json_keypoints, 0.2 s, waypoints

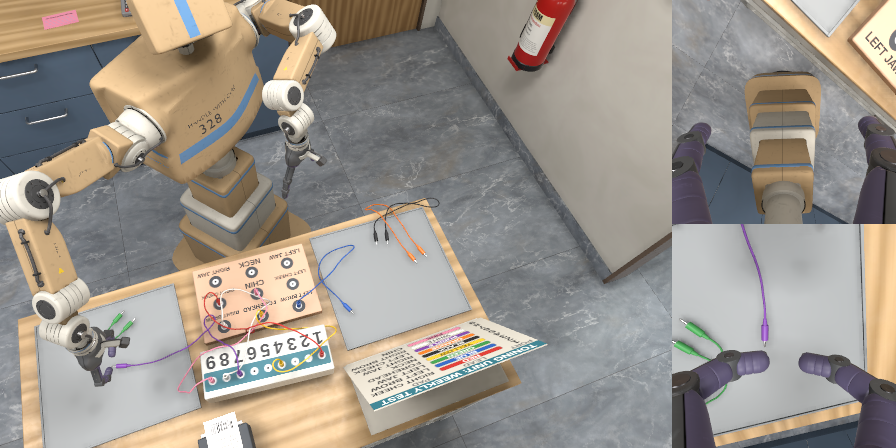R 232 -681 133, 7 -5 -100, 57 -82 8, 22, tips 0 -20 130, 0 19 131. L 347 -18 188, 0 0 -100, 0 -100 0, 126, tips 0 75 146, 0 -74 147. Base. Camera 786 -650 1310, -21 43 -88, 87 50 3
{"right": {"points": [223.4, -675.9, 252.9, 219.7, -664.0, 131.7, 243.7, -698.8, 135.0], "thumb": [0.0, -19.7, 129.8], "index": [0.0, 19.4, 130.7]}, "left": {"points": [346.8, -18.3, 307.7, 346.7, -91.2, 187.6, 346.8, 54.9, 187.8], "thumb": [0.0, 74.6, 146.0], "index": [0.0, -74.0, 146.6]}, "base": [0.0, 0.0, 0.000]}

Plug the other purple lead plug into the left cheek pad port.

{"right": {"points": [224.6, -663.6, 230.7, 196.8, -661.2, 112.1, 221.3, -696.5, 113.4], "thumb": [0.0, -19.9, 129.9], "index": [0.0, 19.8, 130.3]}, "left": {"points": [346.9, -18.5, 307.7, 346.8, -91.4, 187.7, 346.8, 54.7, 187.8]}, "base": [0.2, 0.1, 0.000]}
